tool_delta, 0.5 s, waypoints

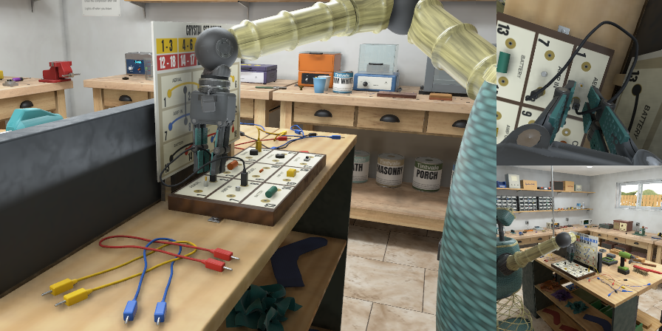R -75 268 947, -5 99 -14, -93 0 36, 24. Base. Camera 1219, 0 27 96, 100 -2 0

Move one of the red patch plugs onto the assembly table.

R493500480 B500500500
